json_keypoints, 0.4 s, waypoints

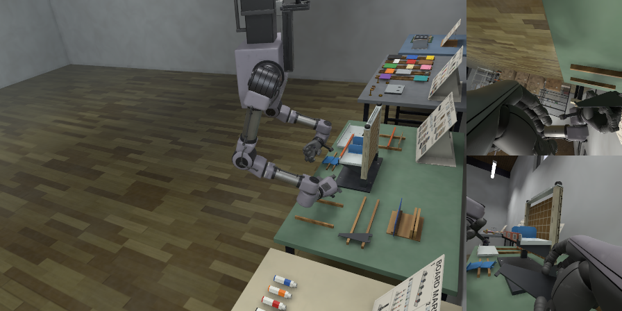R 274 -15 75, 7 74 -67, 76 40 52, 19, tips 15 22 109, 23 69 110, 5 44 68, -12 41 60, -27 38 54. L 209 127 155, 24 -90 35, 74 41 54, 20, tips 15 -29 124, 22 -64 126, 5 -64 126, -11 -40 66, -27 -38 60. Base. Camera 297 -1497 1095, -27 83 -49, 96 25 -10
{"right": {"points": [265.2, -103.7, 155.9, 258.9, -23.0, 65.3, 288.3, -7.4, 85.5], "thumb": [15.3, 22.3, 108.7], "index": [22.9, 68.8, 110.3], "middle": [5.0, 43.6, 67.5], "ring": [-11.6, 41.5, 60.2], "little": [-27.3, 38.2, 54.2]}, "left": {"points": [179.9, 235.9, 112.5, 223.7, 135.5, 165.4, 194.3, 119.2, 143.7], "thumb": [14.8, -29.2, 124.4], "index": [22.0, -64.1, 125.6], "middle": [5.0, -64.3, 125.5], "ring": [-11.3, -40.0, 66.3], "little": [-27.1, -37.8, 59.9]}, "base": [0.0, 0.0, 0.000]}

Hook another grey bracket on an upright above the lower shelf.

{"right": {"points": [265.3, -103.8, 156.1, 264.5, -20.1, 69.2, 283.0, -10.3, 81.9], "thumb": [16.2, 27.0, 107.6], "index": [22.9, 64.3, 108.8], "middle": [5.0, 43.6, 67.6], "ring": [-11.5, 41.5, 60.2], "little": [-27.0, 38.3, 54.1]}, "left": {"points": [137.7, 187.0, 101.7, 217.0, 107.9, 148.9, 186.6, 83.4, 142.4], "thumb": [14.6, -29.4, 124.5], "index": [21.9, -63.5, 125.3], "middle": [5.0, -64.4, 125.6]}, "base": [0.0, -0.1, 0.000]}
